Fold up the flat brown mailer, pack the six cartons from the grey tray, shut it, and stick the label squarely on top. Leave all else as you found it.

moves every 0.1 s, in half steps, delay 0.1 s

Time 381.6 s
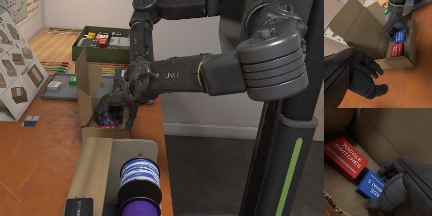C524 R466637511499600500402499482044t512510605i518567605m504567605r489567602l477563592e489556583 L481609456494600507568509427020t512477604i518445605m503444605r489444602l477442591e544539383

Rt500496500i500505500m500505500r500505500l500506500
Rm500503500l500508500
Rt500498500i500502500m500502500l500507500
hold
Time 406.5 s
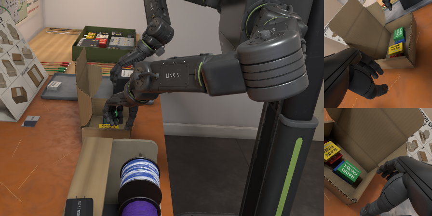C524 R477609533499600499401499485073t513497604i518582606m503582605r489582602l477583588e499531605 L481609456494600507568509427020t512477604i518445605m503444605r489444602l477442591e544540383

R413498608501512498500e574534577
R385502592502512501500e542528542
R365504579502510501500
R355504568502510501500
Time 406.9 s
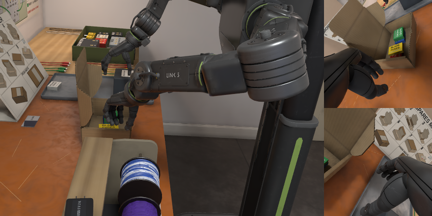C524 R464608553500600500400500491073t513497604i518582606m503582605r489582602l477583588e513535621 L482609456494600507568509427020t512477604i518445605m503444605r489444602l477442591e544540383

R351504563502510501500
R352504561501512503500e455500459
R352504561501512503500e445500445
R350506562501510503500e440508435
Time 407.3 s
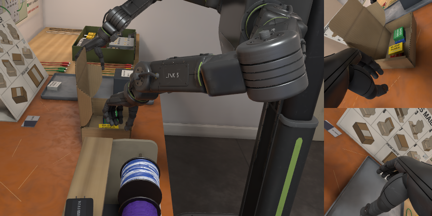C524 R437609565501600500400501498073t513497604i518582606m503582605r489582602l477583588e509536617 L481609456494600506568509427020t512477604i518445605m503444605r489444602l477442591e544540383

R346512560501510503500e434528421
R353524557499510504500e433546409
R392550542499508504500
R436570525501506506500
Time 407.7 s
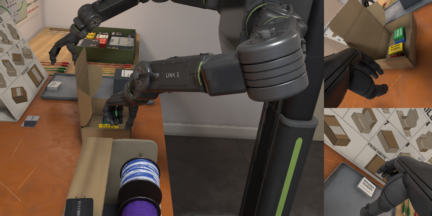C524 R408613577502600499400502504073t513497604i518582606m503582605r489582602l477583588e495543600 L481609456494600506568509427020t512477604i518445605m503444605r489444602l477442591e544540383

R472558510
R492532502
hold
hold
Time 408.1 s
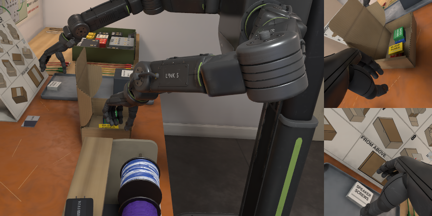C524 R402622579500600500400500506073t513497604i518582606m503582605r489582602l477583588e493549595 L481609456494600506568509427020t512477604i518445605m503444605r489444602l477442591e544540383

hold
R503500499
hold
hold
R504498498
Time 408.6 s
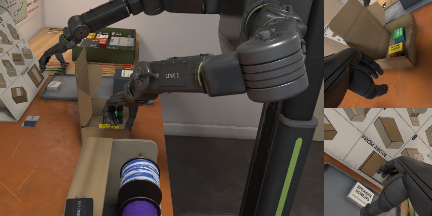C524 R402622579500600500400500506073t513497604i518582606m503582605r489582602l477583588e493549595 L481609456494600507568509427020t512477604i518445605m503444605r489444602l477442591e544540383

hold
hold
hold
R504522501t500503500i499498500m501497500r500498500l500498501
R504546501t500505500i499496500m501495500r500496500l500496502
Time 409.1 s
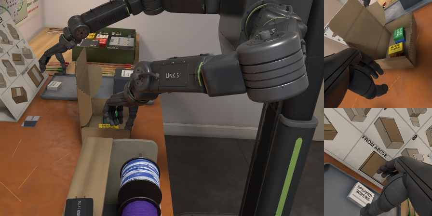C524 R402622579500600500400500506073t513497604i518582606m503582605r489582602l477583588e493549595 L481609456494600507568509427020t512477604i518445605m503444605r489444602l477442591e544540383

R504558501t500505500i500496500m500495500r500496500l500496502
R503552499t500505500i500496500m500495500r500496500l500496502
R506540499t500504500i500496500m500496500r500495500l500496501
R510530499t500501500i500501500m500499500l500497501
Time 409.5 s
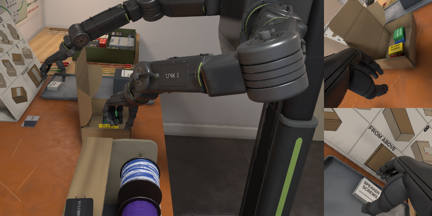C524 R402631579500600500400500506062t513502604i518577606m503577605r489578602l477578590e492555592 L481609456494600506568509427020t512477604i518445605m503444605r489444602l477442591e544540383

R514518500t500506500i500498500m500499500
R519510500t500501500i500499500m500499500
R522506500t500503500i500499500
R522510500t500498500i500498500
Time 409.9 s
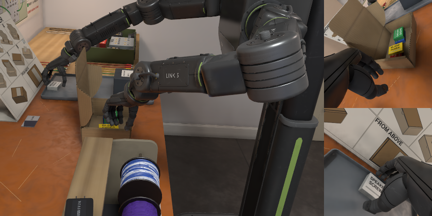C524 R404635578499600500400499506057t513507605i518575606m503578605r489574602l477576591e493556593 L481609456494600507568509427020t512477604i518445605m503444605r489444602l477442591e544540383

R523512498m500494501e503492507
R524514499i500496500m500491501
R522514500i500494500
Ri500491500m500487500
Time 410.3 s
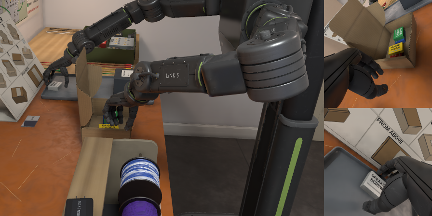C524 R406635578497600500400497506064t513505605i518580605m503585605r489574602l477576591e493554595 L481609456494600507568509427020t512477604i518445605m503444605r489444602l477442591e544540383

Ri500489500m500485500
Ri500488500m500484500
Ri500488500m500483500
Ri499488500m500482500
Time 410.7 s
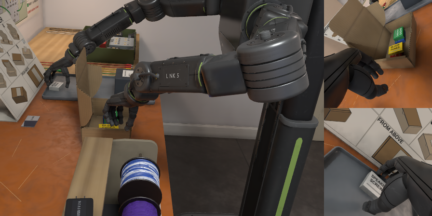C524 R406635578497600500400497506062t513505605i518578604m503582604r489574602l477576591e493554595 L481609456494600507568509427020t512477604i518445605m503444605r489444602l477442591e544540383

Ri499489501m500482500
Rt500505500i499496501m500496501r500495500l500494500
Ri500499501m500500501
Rm500501501r500495500l500495500
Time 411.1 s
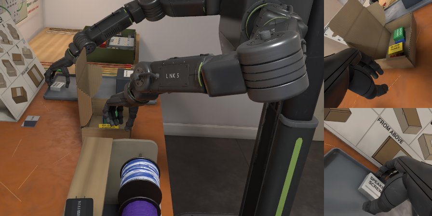C524 R406635578497600500400497506057t513506605i518574605m503578604r489573602l477574592e494554595 L482609456494600507568509427020t512477604i518445605m503444605r489444602l477442591e544540383

Rt500504500i500499500m500500501r500495500l500495500
Rt500504500i499500500r500495500l500495500
Rt500504500r500495500l500495500
Rt500504500r500495500l500495500
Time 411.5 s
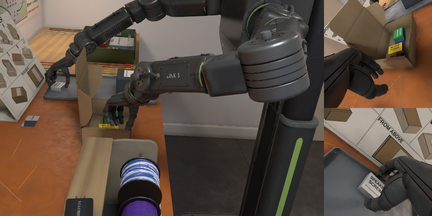C524 R407635578497600500400497506054t513512605i518576605m504580604r489566602l477566592e494554595 L482609456494600507568509427020t512477604i518445605m503444605r489444602l477442591e544540383

Rt500503500r500495500l500495500
Rt500503500r500494500l500495500
Rt500499500i500499500r500503500l499498501
Rt500504499i500497500m500497501r500511500l500514500
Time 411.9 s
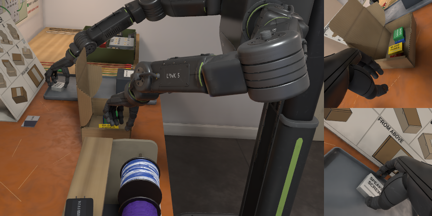C524 R407635578497600500400497506051t513514605i517576605m504580604r489561603l477559592e494554595 L482609456494600507568509427020t512477604i518445605m503444605r489444602l477442591e544540383

Rt500510498i500494500m500496501
Rt500513497i500492500m500495501
Rt500509498
R502500501500500500500r500499499
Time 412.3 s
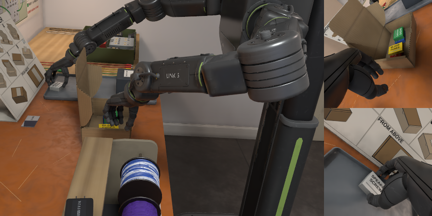C524 R407635578497600500400497506042t513523603i518575605m504580604r489571603l477573592e494554595 L482609456494600507568509427020t512477604i518445605m503444605r489444602l477442591e544540383

hold
Rt501506499i500490500m500493501r501498500l500499500
Rt501507499r500498500l500497500
Rt502508498i499492500r500498500
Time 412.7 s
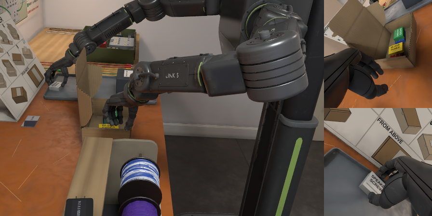C524 R406635578496600501400496506039t512523603i518573605m504577605r489570602l477573592e494554595 L481609456494600507568509427020t512477604i518445605m503444605r489444602l477442591e544540383

R507504500
R512510500499502494500t502508498r500498500
R514514500498502492500 L501498503
R514514500t501507499
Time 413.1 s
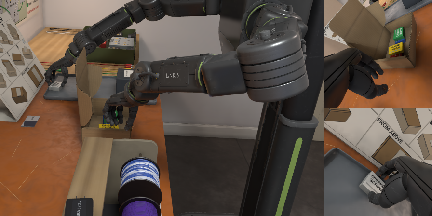C524 R407635578498600500400498506040t513525603i518575605m504579605r489569602l477571592e494554595 L481608456494600507568509427020t512477604i518445605m503444605r489444602l477442591e544540383

Rt501506499
R512514500499500494500i500489500
hold
hold
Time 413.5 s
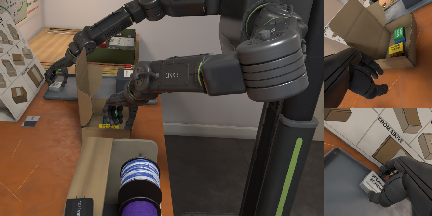C524 R407635578498600500400498506040t513525603i518575605m504580604r489569602l477571592e494554595 L481608456494600507568509427020t512477604i518445605m503444605r489444602l477442591e544540383

hold
hold
hold
L501498503
L499498504
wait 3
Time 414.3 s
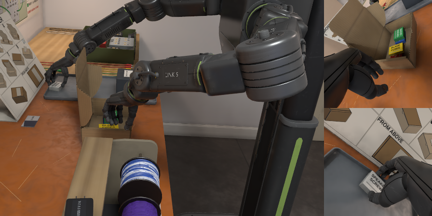C524 R407635578498600500400498506040t513525603i518575605m504580604r489569602l477571592e494554595 L481608456494600507568509427020t512477604i518445605m503444605r489444602l477442591e544540383

R511490502
R511460502
R509418501
R513382499t500504499i499494500m500493500r500498500l499497500e512430536
R528382490499498497500t500505499i500495500m500494500l499495500e520424542
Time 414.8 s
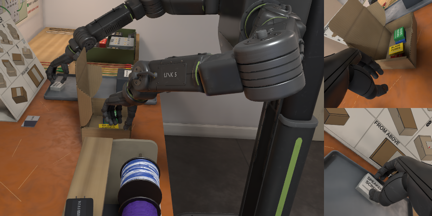C524 R408630578500600500400500506027t514530602i518565605m504573605r489568602l477571592e495550598 L481609456494600507568509427020t512477604i518445605m503444605r489444602l477442591e544540383

R503502499500500500500t499492502i500498500m500498500r500498500l500498500e499504494
Rt499494503i500495500m500495500r500495500l500495500
Ri500495500m500495500r500495500l500495500
Rr500495500l500495500
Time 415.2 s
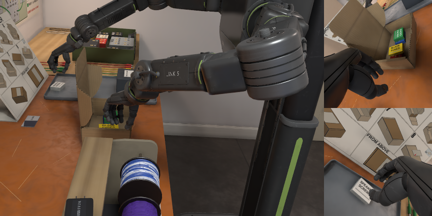C524 R409623578500600500400500506026t513526604i518561605m504568605r489565602l477566592e495546600 L481608456494600507568509427020t512477604i518445605m503444605r489444602l477442591e544539383

Rt500503500i500495500m500495500r500495500l500495500
Rt500504500i500495500m500495500r500495500l500495500
Rt500504500i500495500m500495500r500495500l500495500
Rt500504500i500495500m500495500r500495500l500495500
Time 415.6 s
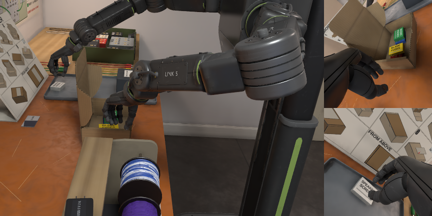C524 R408624578500600500400500506018t513528605i517555605m504561605r489558602l477559592e495547600 L481608456494600507568509427020t512477604i518445605m503444605r489444602l477442591e544539383

Rt500504500i500495500m500495500r500495500l500495500
Rt500504500i500495500m500495500r500495500l500495500
Rt500504500i500495500m499495500r500495500l500495500
Rt500505500i500495500m499495500r500495500l500495500
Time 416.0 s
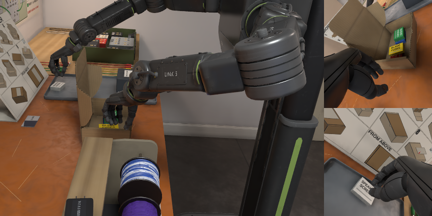C524 R408625578500600500400500506007t513532605i518549605m504555605r489552602l477553592e495547600 L481608456494600507568509427020t512477604i518445605m503444605r489444602l477442591e544539383

R502500501t500496500i500501500m500498500r500501500l500502500
R501510503500504500500t500487500i500511500m500505500r500508500l499509500
R499518504500508500500t500482500i500517500m500511500r500513500l500513500
R498526506500510500500t500480500i500518500m500514500r500516500l499513501
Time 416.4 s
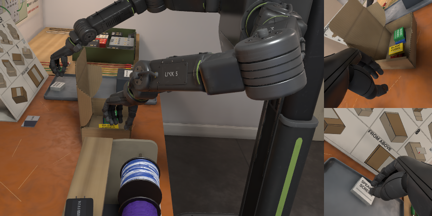C524 R408625578500600500400500507008t513530605i518549606m503552605r489551602l477553592e495547600 L481608456494600507568509427020t512477604i518445605m503444605r489444602l477442591e544539383

R497526508502510501500t500483500i500516500m500515500l501514500
R498524506502508501500r500511500
R499520504l501506499
R502516501l500503499
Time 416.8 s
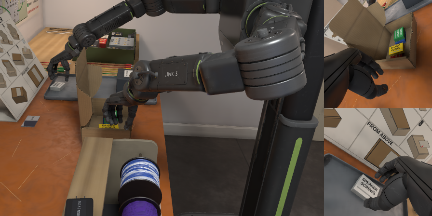C524 R407630580500600500401500513048t513509605i518569606m503570605r489568602l477570592e494551597 L481608456494600507568509427020t512477604i518445605m503444605r489444602l477442591e544539383

R502514501
R504514501
R504514501
hold
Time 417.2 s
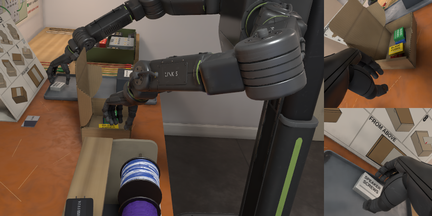C524 R407633580500600500401500514052t513507605i518571606m503571605r489572602l477573591e494553596 L481608456494600507568509427020t512477604i518445605m503444605r489444602l477442591e544539383

hold
hold
R507502500
R513506499
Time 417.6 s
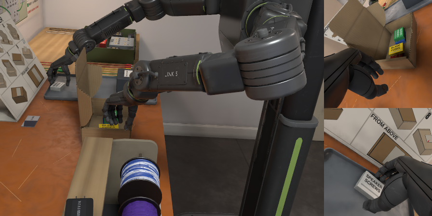C524 R407634580500600500401500514052t513507605i518571606m503571605r489572602l477573591e494554596 L481608456494600507568509427020t512477604i518445605m503444605r489444602l477442591e544539383

R516508498
R518510498
R520508499
R521508497
